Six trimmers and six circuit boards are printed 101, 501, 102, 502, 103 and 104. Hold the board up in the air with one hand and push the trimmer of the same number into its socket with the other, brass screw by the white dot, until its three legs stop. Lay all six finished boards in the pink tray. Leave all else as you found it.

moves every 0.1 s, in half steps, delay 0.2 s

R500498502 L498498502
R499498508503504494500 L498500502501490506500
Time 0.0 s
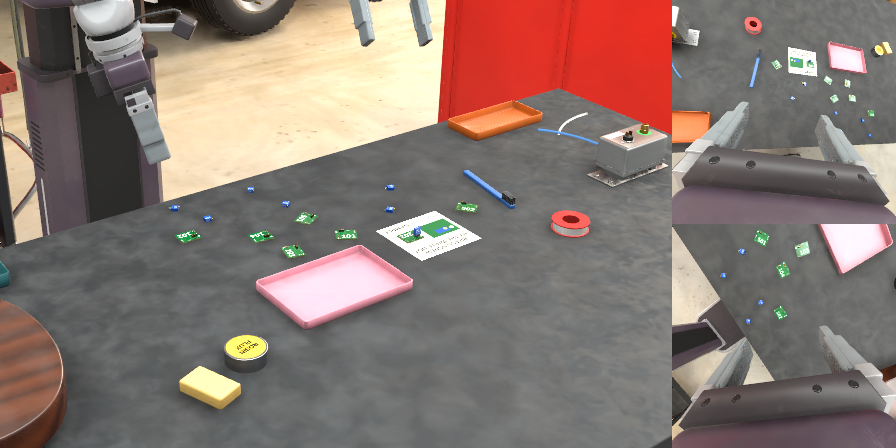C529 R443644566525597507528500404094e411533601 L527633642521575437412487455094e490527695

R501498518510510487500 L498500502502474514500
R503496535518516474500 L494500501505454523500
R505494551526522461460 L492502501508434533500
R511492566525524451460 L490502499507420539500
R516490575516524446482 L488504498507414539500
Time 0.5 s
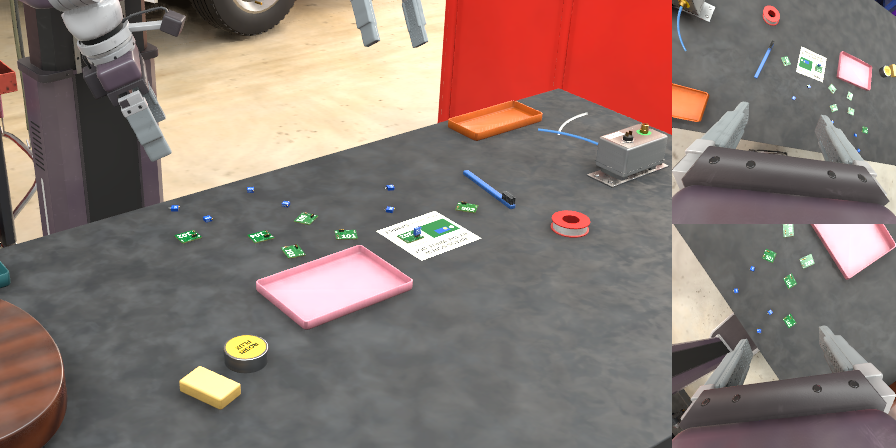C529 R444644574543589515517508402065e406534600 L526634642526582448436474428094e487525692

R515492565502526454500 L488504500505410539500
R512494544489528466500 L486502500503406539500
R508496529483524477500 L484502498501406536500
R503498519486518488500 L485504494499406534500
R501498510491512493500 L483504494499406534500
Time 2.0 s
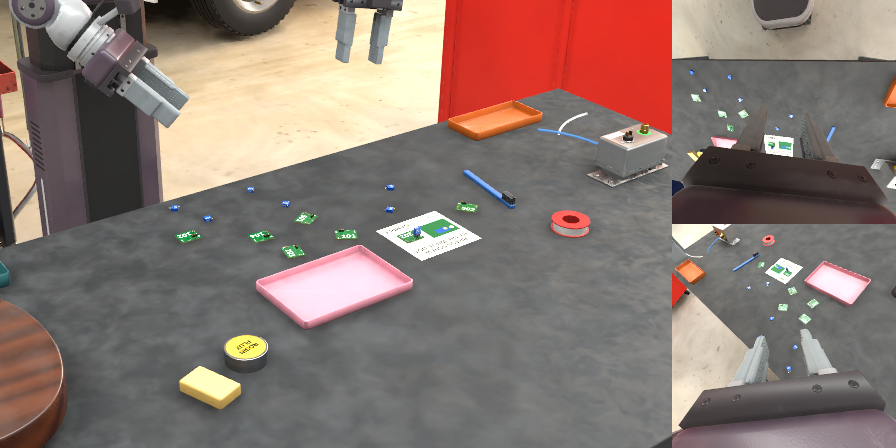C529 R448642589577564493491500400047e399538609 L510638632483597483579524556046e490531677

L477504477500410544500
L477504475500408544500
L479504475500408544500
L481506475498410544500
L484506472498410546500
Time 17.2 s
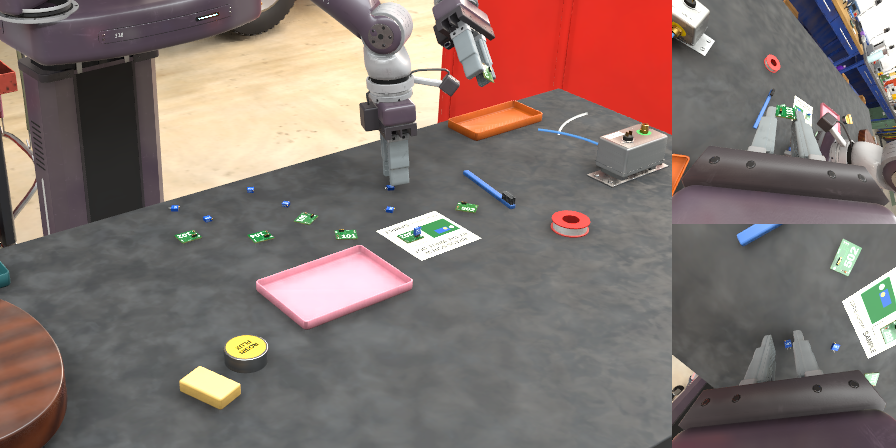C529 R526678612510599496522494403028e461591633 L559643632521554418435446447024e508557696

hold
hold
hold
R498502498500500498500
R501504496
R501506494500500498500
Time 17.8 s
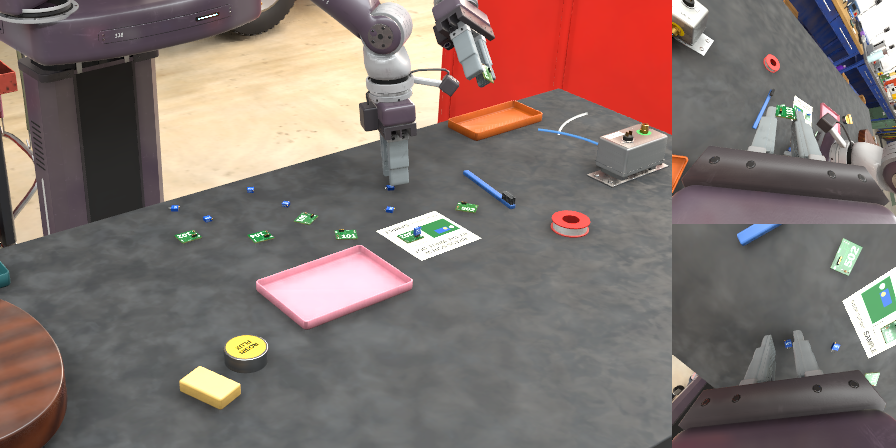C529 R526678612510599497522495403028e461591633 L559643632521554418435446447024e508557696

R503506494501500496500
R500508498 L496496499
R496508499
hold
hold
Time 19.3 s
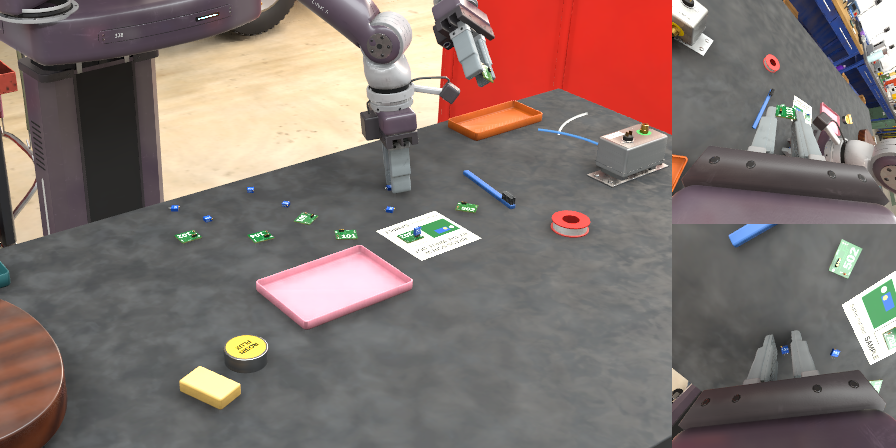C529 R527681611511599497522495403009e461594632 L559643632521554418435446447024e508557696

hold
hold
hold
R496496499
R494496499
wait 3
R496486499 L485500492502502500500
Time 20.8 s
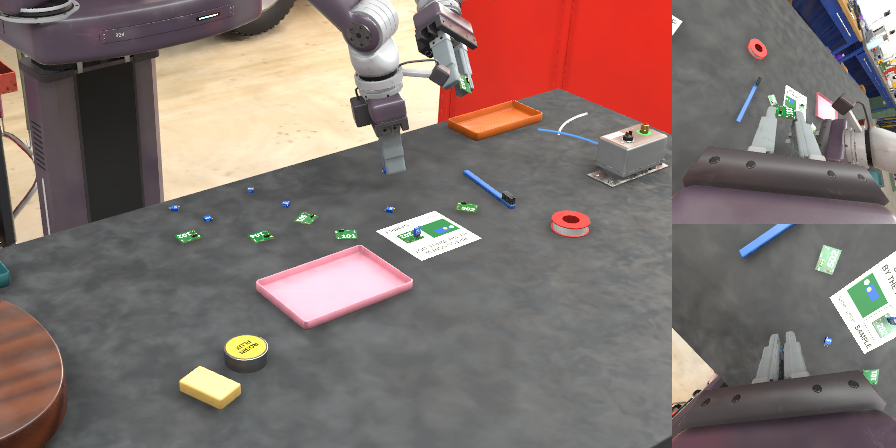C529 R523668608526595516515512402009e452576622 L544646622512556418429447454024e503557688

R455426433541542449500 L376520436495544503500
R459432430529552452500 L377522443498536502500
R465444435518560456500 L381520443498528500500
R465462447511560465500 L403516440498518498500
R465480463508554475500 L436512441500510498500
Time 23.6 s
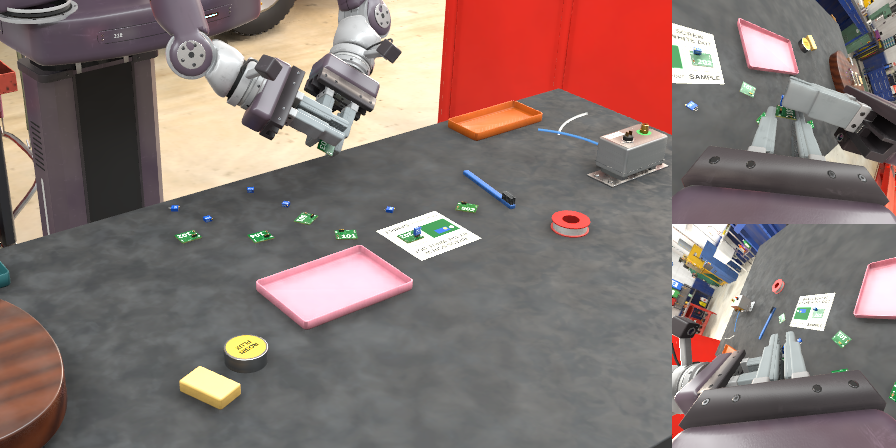C529 R504649588588548500471552420009e429561612 L499655591475554420417446490024e492566668

R492510511502496498500
R488518514
R488516511499502504500
R491512509494506511500
R493508509497502508500
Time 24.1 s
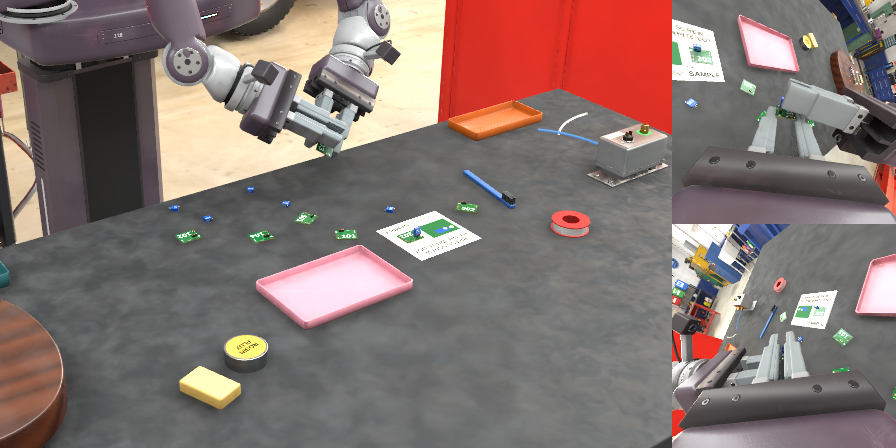C529 R504651589589546500473553420009e429562612 L498656592474555421417445489024e492566668

R493510509502496500500
hold
hold
hold
hold
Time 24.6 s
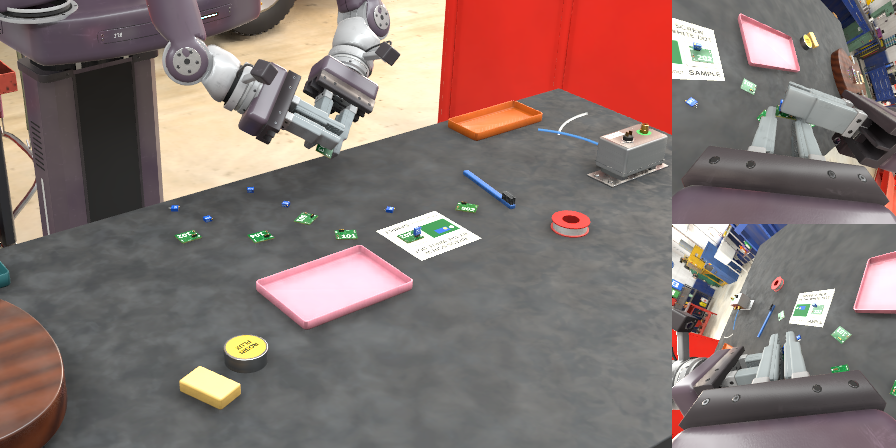C529 R503651589588548499471552420009e430562612 L498656592474555421417446489024e492566668

R498498502
R505490497
R505492497502500502500
hold
hold
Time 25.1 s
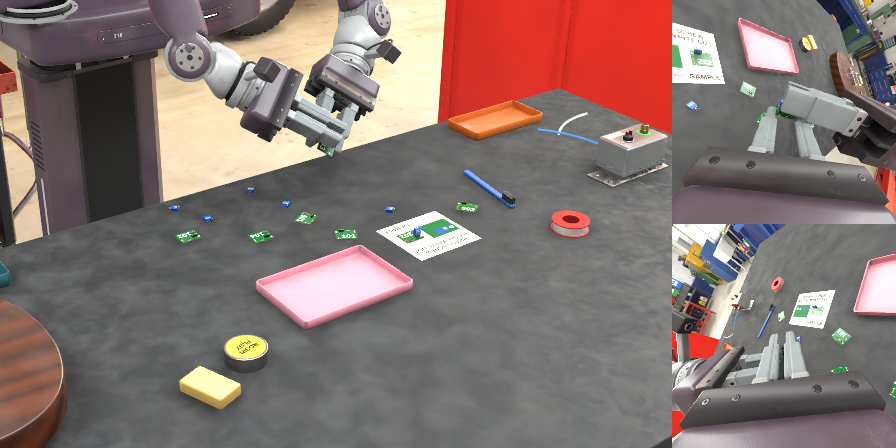C529 R504650588587549500471552420009e429561612 L499655591475554420417446489024e492566668

hold
R498498502500500500535
R497500504
hold
hold
hold
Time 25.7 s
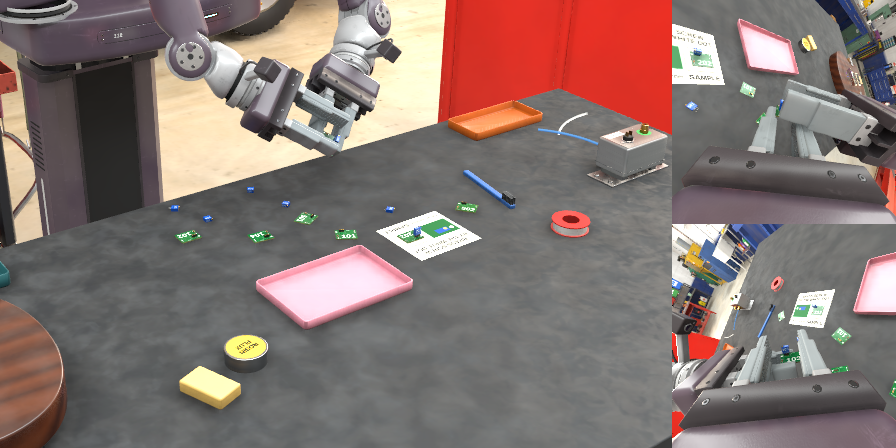C529 R504650588587549500470552420044e430561612 L499655591475554420417446489024e492566668

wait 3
R492498501502496500500 L500498502495512481500
R486498502504494503500 L500498502487526460500
R483500504503492505500 L498498502483536447500
R483504504505490507500 L498498502482540443500
R485504504505492505500 L498498502485534449500
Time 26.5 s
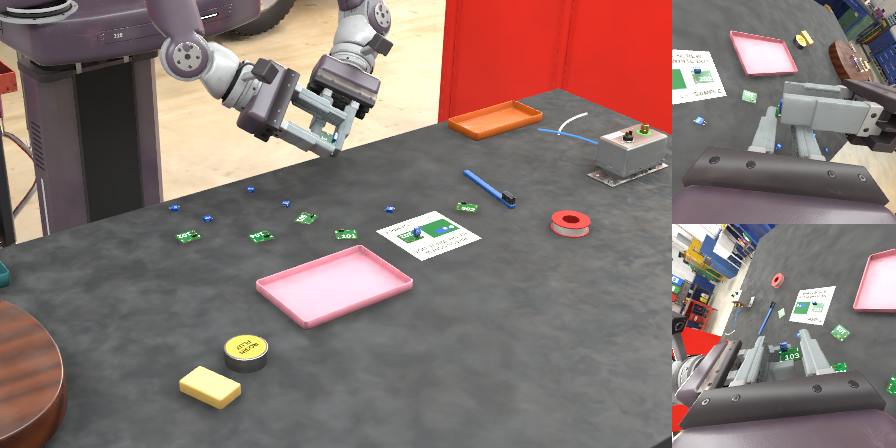C529 R501651589586551506473554420044e428561611 L499655591475554420404475513024e491566669

R491504507504494503500 L498500502489526462500
R495502505502496502500 L498498502493514479500
R498498502500498502460
R498498502498500500460 L500498502
R498498502500500500461 L500500502500500500500
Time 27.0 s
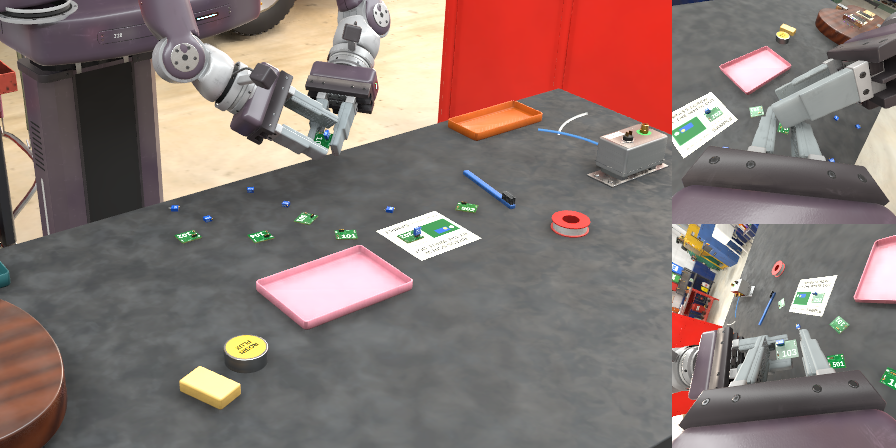C529 R500652589584553510475555420029e428561609 L499655591475554419404500529024e490567670

hold
L498500500500500500520
hold
hold
hold
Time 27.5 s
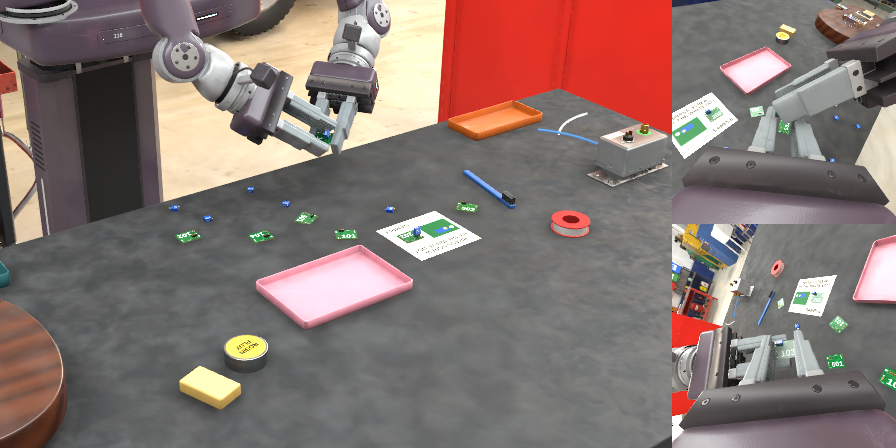C529 R500652589584553510475555420029e427561609 L499655591475554420404500530044e490567670

R498496500
R497488494
R497482481499498504500
R497488451500492516500
R495502419498492530500
R495526390486510541500
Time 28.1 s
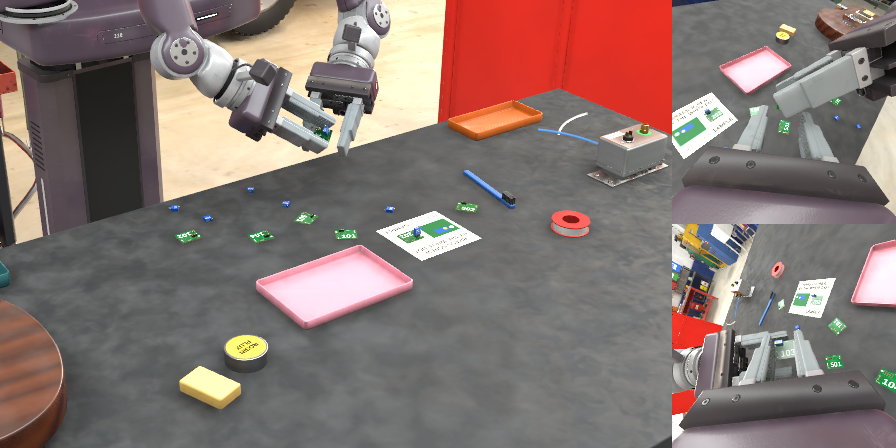C529 R499649586582556512475554420029e426560607 L499655591475554420404500529044e490567670

R499546377474532543500
R502548369461554535500
R500542371450566523500 L499496504
R496532384452558514500
R493528404459542506500
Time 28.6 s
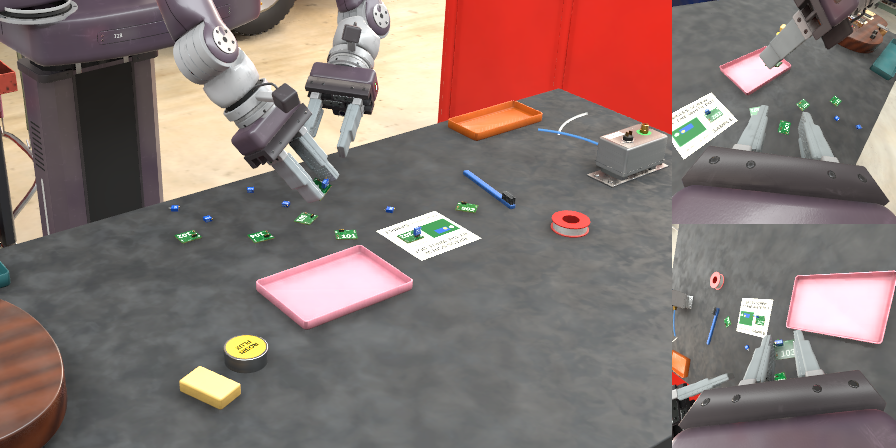C529 R499659553558579480440525424029e433567604 L499655591475554420404500529044e490567670

R496526427467526502500
R498528443474514496500
R498534457480504495500
R498538471487500494500
R498532486
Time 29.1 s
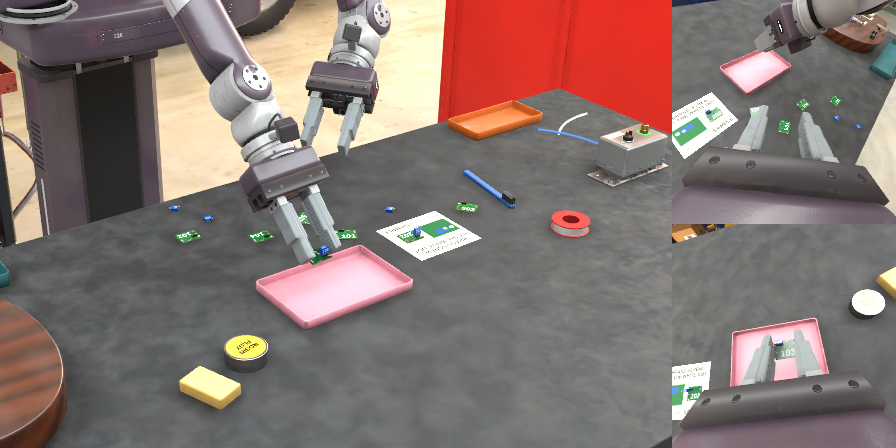C529 R498668530544568442420501440029e433589605 L499655591475554420404500529044e490567670

R498522498496500497500
R497510504
hold
hold
hold
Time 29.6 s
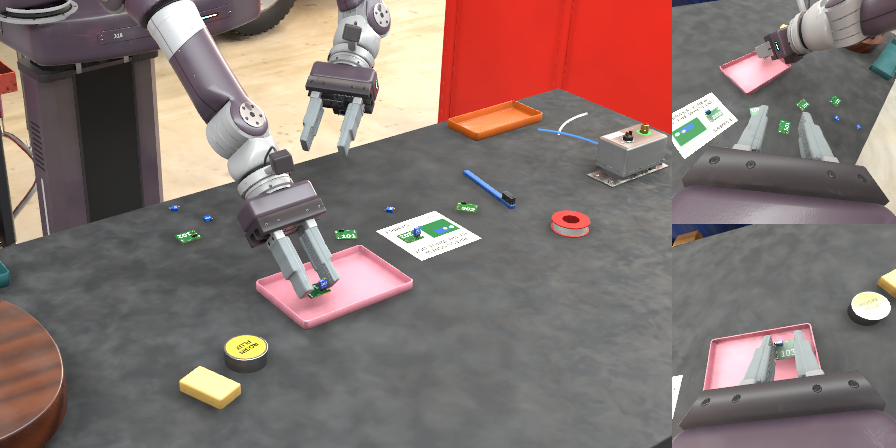C529 R497674527546564439420500440029e432599605 L499655591475554420404500529044e490567670

R495500503
R494502503
R492500503
R488500502
R490500503500502502500
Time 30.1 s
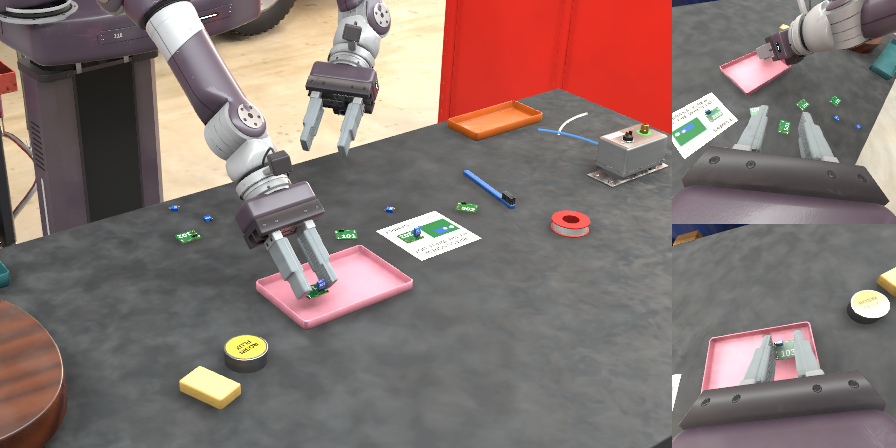C529 R497675527546564439420500440029e431599606 L499655591475554420404500529044e490567670

R492500503
hold
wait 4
R496498501
hold
hold
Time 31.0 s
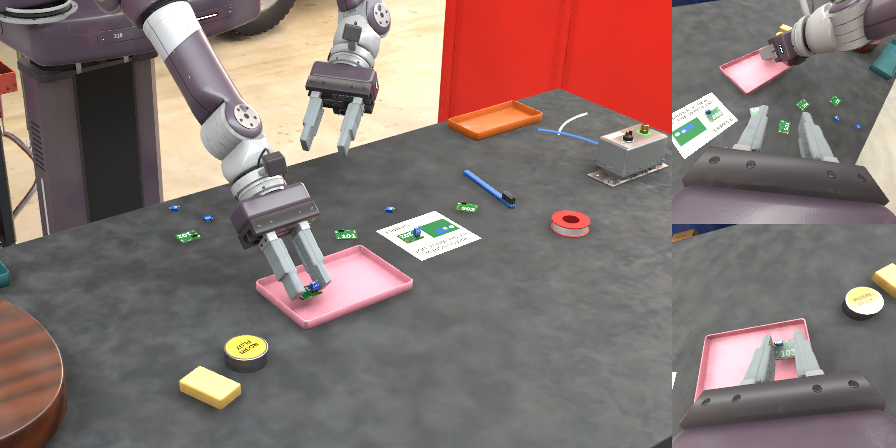C529 R495676527545565438419500441029e431599606 L499655591475554420404500529044e490567670

hold
R497508504
R497516504500500498500
R500514502
R500508502
hold
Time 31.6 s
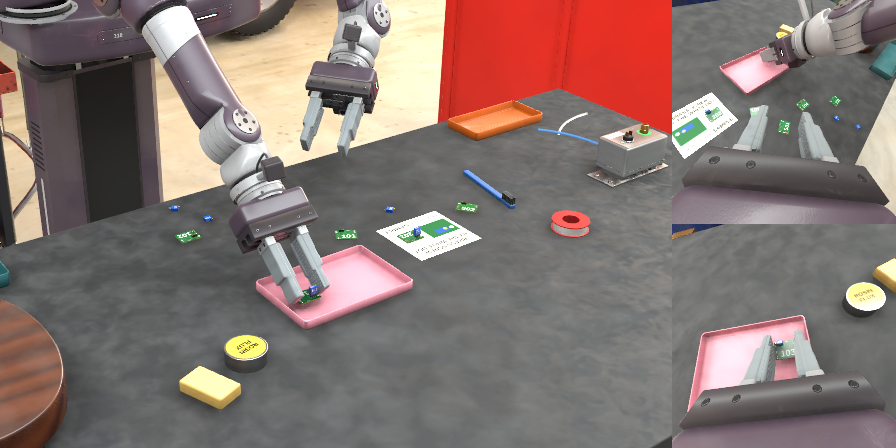C529 R495678527545564438419500441029e430602606 L499655591475554420404500529044e490567670

hold
hold
R497502504
R497500504
R497500504502500500500
R497500504502500500510
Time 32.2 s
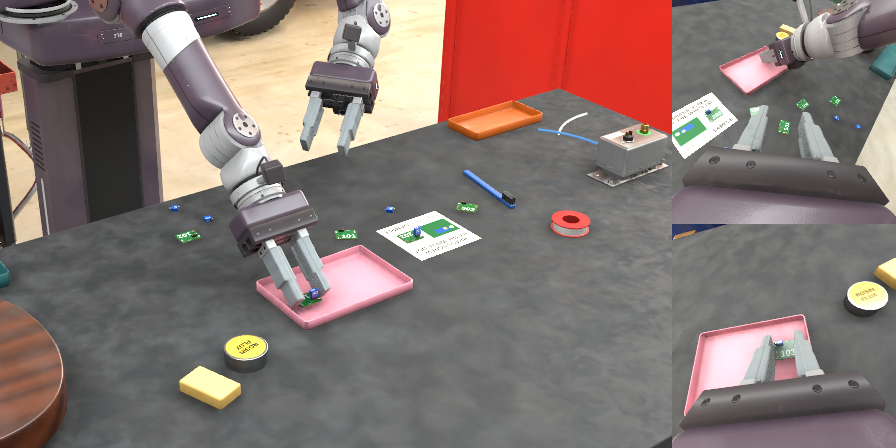C529 R495678527545564438419500441029e430602606 L499655591475554420404500529044e491567670

R497500504502500500507
hold
R498500502500500500500
hold
hold
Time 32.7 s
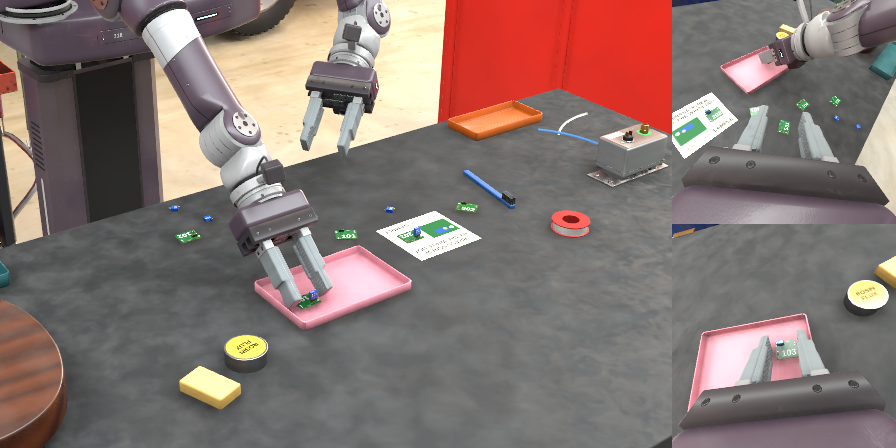C529 R495678527545565439419500441036e430602606 L499655591475554420404500529044e490567670

R498490502
R497478504 L500498502500502498500
R499470504 L509496507498504488500
R502468512500506500500 L524494515492508473500
R510466544500520500500 L549492525486518452500
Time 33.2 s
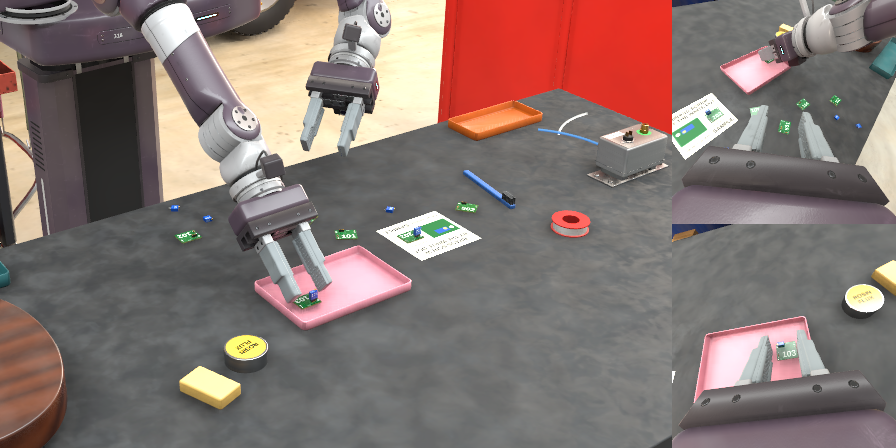C529 R495674527545565438419500441036e430598606 L501655592477554419405507532044e490567671

R519468579502536502500 L572488536485528433500
R524480604499548504500 L588484549486534423500
R526494619499552504510 L595482556491538418500
R529504625500546502500 L592482553493540416500
R528510621498536502500 L582484548495542417500
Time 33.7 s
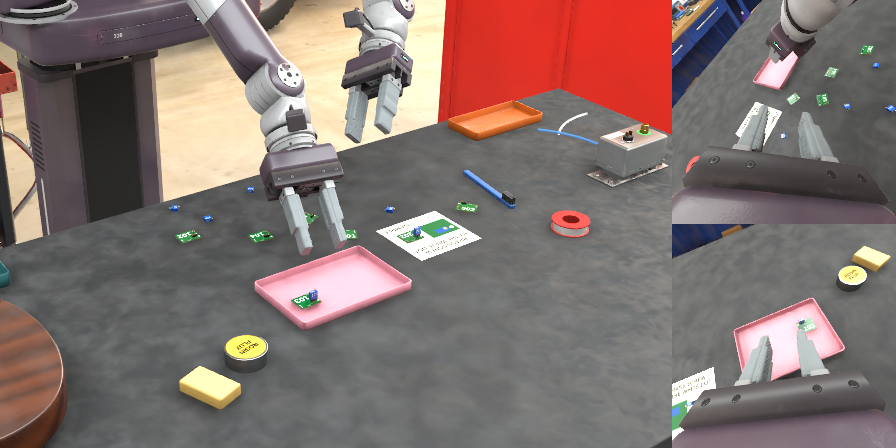C529 R500668548522565427404500471038e442588621 L520652602489555417438561549044e495566681

R525520600498522500500 L567484542495536419500
R520532573498510498500 L552484533494530425500
R509532540 L533488521498520443500
R502522514 L519494511499512465500
R499510504 L507496505500506484500
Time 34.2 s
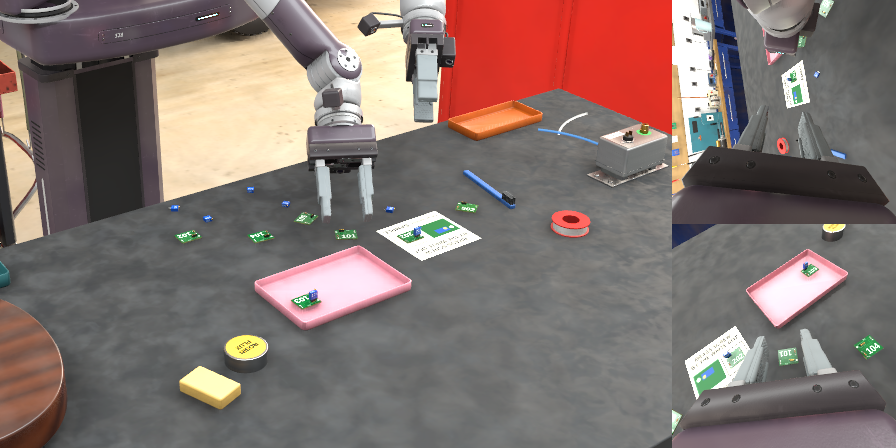C529 R507675572508563423401500489046e451595634 L539648613503554416512583554044e497568689

L500498502
hold
hold
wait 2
L496498497
R496498497 L494498497
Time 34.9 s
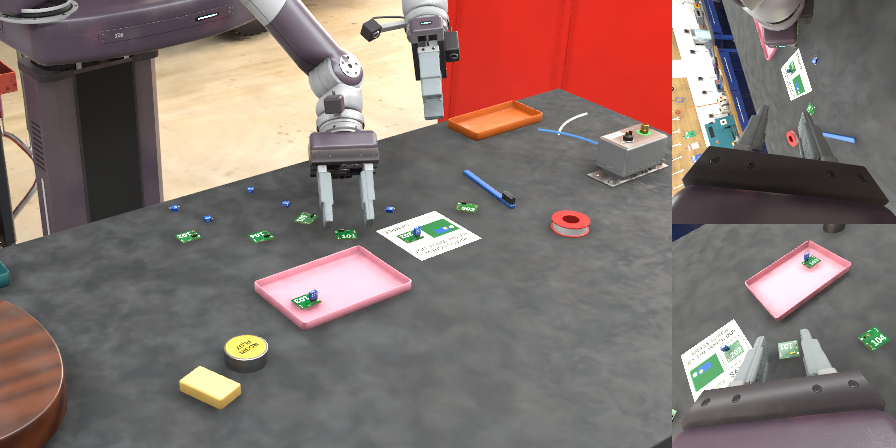C529 R507676572508563423401500489046e452596635 L539648613504554416516583554044e496568690

hold
hold
hold
R496506499
R492514497
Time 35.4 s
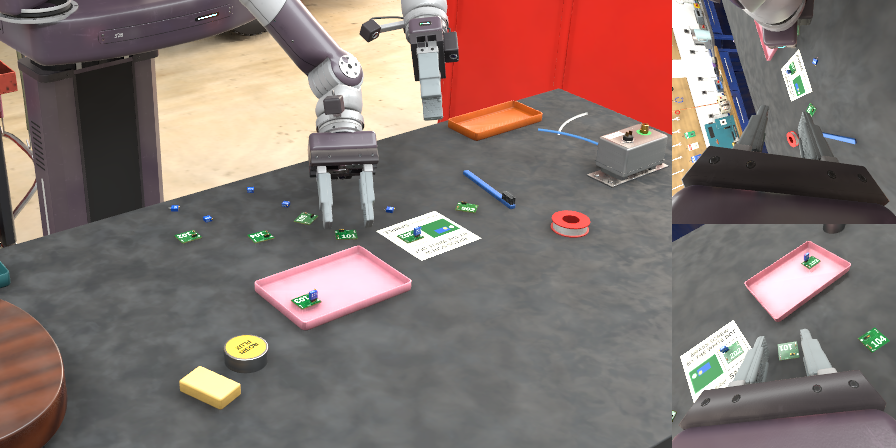C529 R507676571508563423401500489046e452596634 L539648613504554416516582554044e496568690

R494512497
R496508499
hold
hold
hold
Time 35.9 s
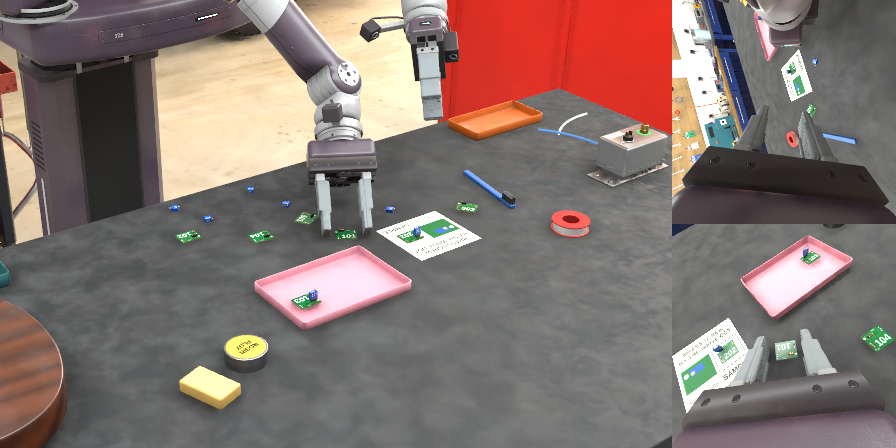C529 R507679571508563423401500489046e452598634 L539648613504554416516583554044e496568690

hold
hold
R496498499500500500460
R496498499500500498460
R500498500500500498465
R500498500
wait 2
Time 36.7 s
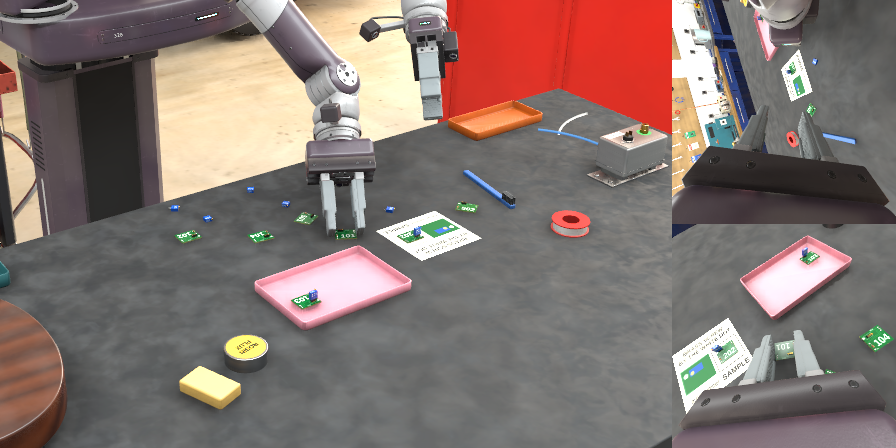C529 R507679571508563423401500489029e452598634 L539648613504554416516583554044e496568690

hold
R496484501498496502500
R496470501495486507500
R496460501483460518500
R494456503472438530500
R491460507462426541500
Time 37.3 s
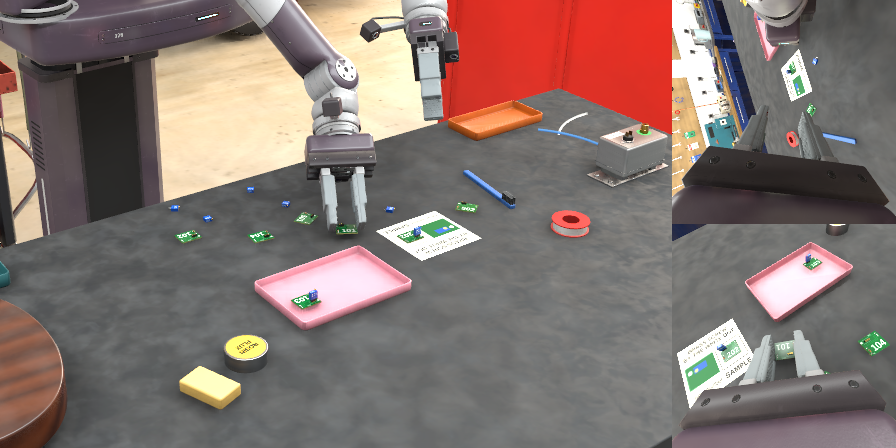C529 R507675571513561422402495480029e449593635 L539648613504554416516583554044e496568690

R491470509456422544500
R490480511453424546500
R486484514451426550500 L496498499
R479484521450426552500 L489498494500502498500
R474482529450426552500 L475500489500506498500
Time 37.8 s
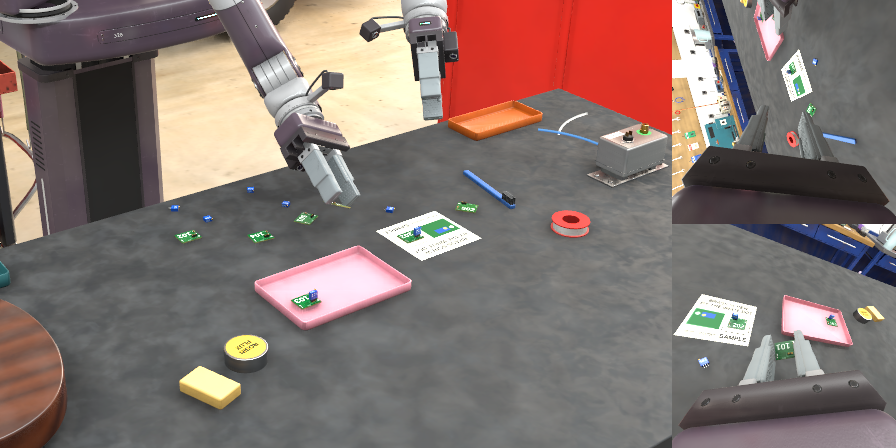C529 R504666575551543425457438435029e437586634 L539648613504554416516583554044e496568690

R469482536449426547500 L449502475500514500500
R464482539449424545500 L427506462500520500500
R464484539446424541500e459466476 L412508453500524500500e490506486
R468486540443424534500 L404508448498528500500
R475490537441422530500 L402510448498528500500
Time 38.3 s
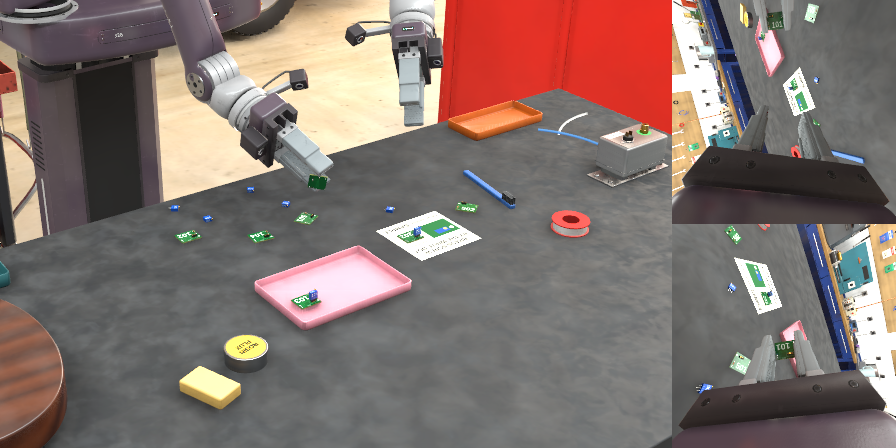C529 R497662584575542449526410464029e424576631 L526649606494555416523582552044e493569685

R479492533442420528500 L406514453500524500500
R485490532442420526500 L421514461500518500500
R490490529442420522500 L439518471500512502500
R501490522445420517500 L462514483
R512490514454428512500 L481508493
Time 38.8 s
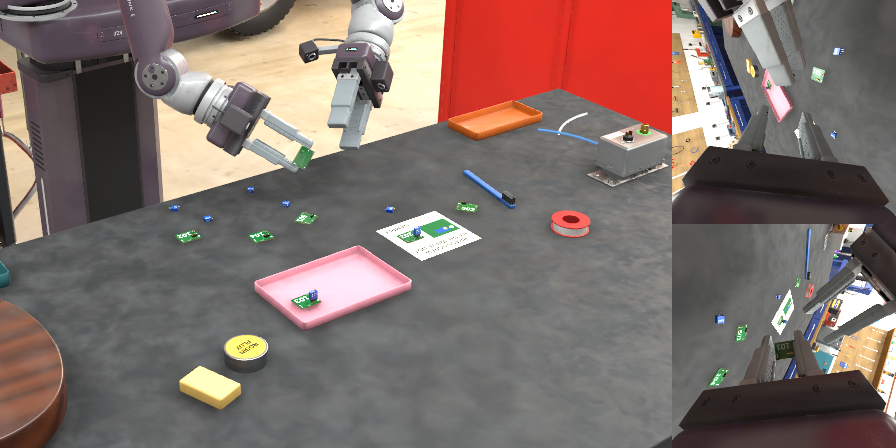C529 R491660594587547487548425545029e417571624 L503653593476555420534582546044e487573677

R518490502471456506500 L490504499
R519492497490482503500
hold
R502496500
hold
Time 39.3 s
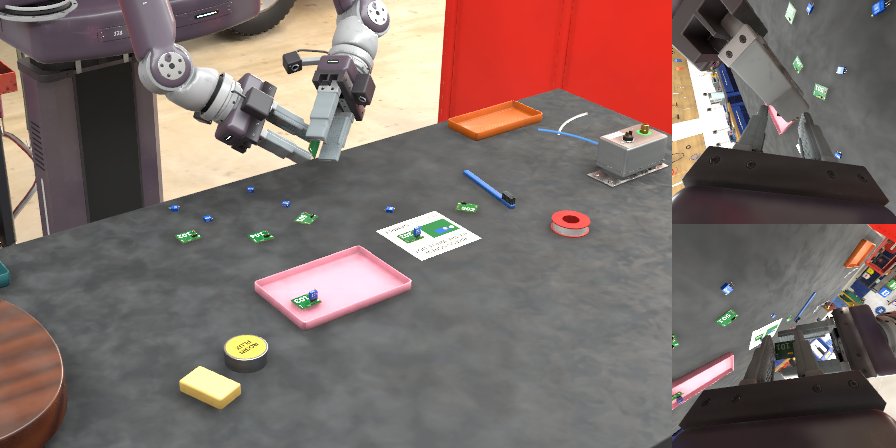C529 R494658596583554511525445580029e419570619 L498655591475554420533583545044e486574676

hold
hold
hold
R500498502 L500498502
R502498502 L501498504
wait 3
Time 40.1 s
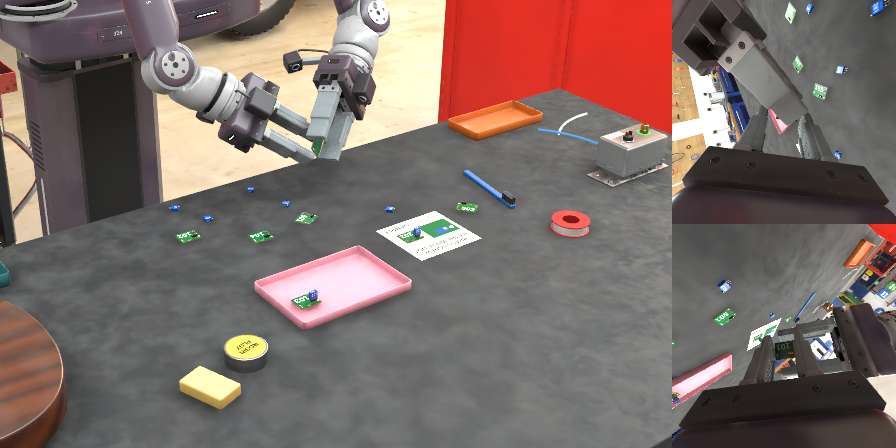C529 R495658596583554511525445580029e420570619 L499655591475554420533583545044e486574676

L498498502500500498460
L498498502500500498460
L500498502500500500467
hold
R500498502500500500515
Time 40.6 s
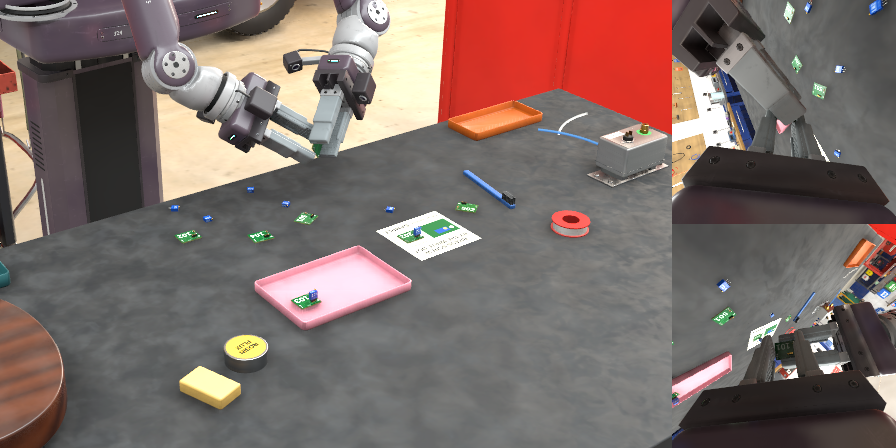C529 R495658596583554511525446580029e419570619 L499655591475555420534582546024e486573676

hold
hold
R498498502
R491500505500502500500
R479502507500504500500
R463506507509522507500
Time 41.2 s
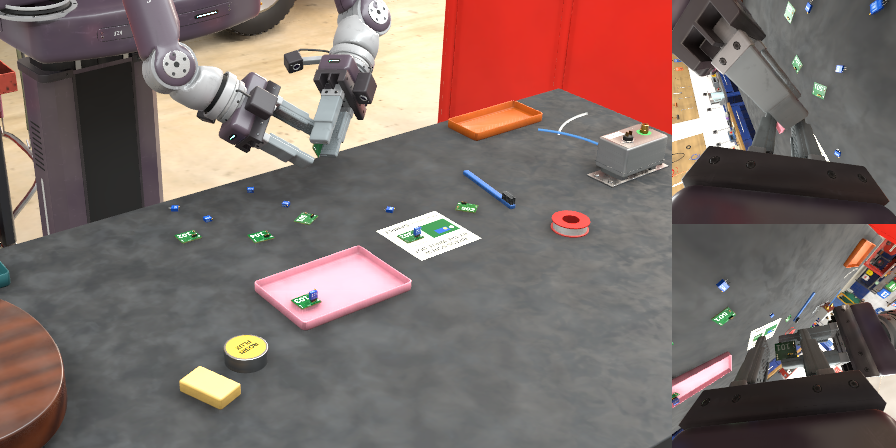C529 R494658596583554510526445580044e419570619 L499655591475554420534582545024e486573676

R443512502524550517500
R438514497533570525500e475466547 L498498502501494506500e500502500
R443514492539580528500 L498498502505486521500
R447516487543586528500 L500498502511474538500
R448516485545588528500 L500498500517462555500
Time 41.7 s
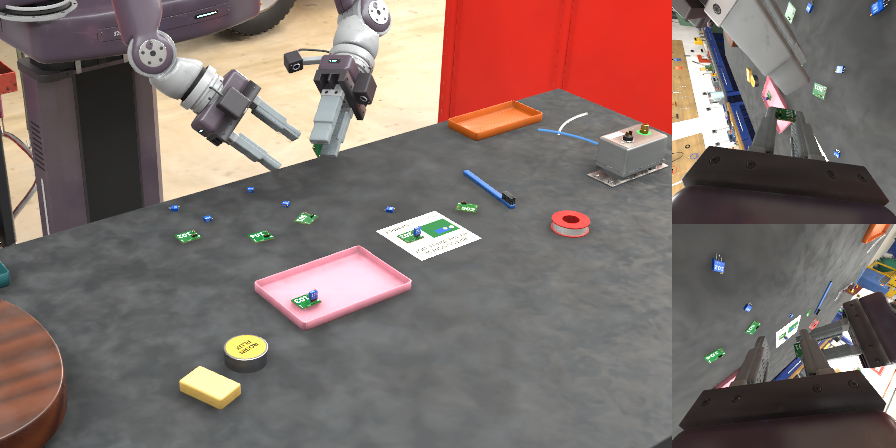C529 R482661596575565489561439550044e414562628 L499655591475554420529583547024e486573676

R445516486545588528484 L500500500521456568500
R439516488543588526500 L498498502522452574500
R435518489541588522500 L498498502524448576500
R435518491540590520500 L498498502524446576500
R436518493540592520500 L498498502524448576500
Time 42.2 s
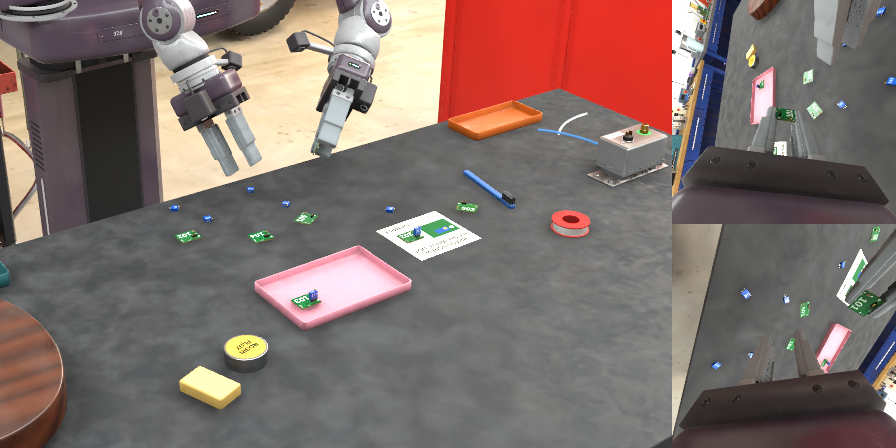C529 R464667592533590474578458454028e417555631 L499655591475554420450564559024e488570673

R442516496540592518500 L498496500522448576500
R450522499536588517500 L500498502524448576500
R457534502534580515500 L500500502524448576500
R469536502525558511500 L500500502522448574500
R486526502511528506500 L498498500520452571500
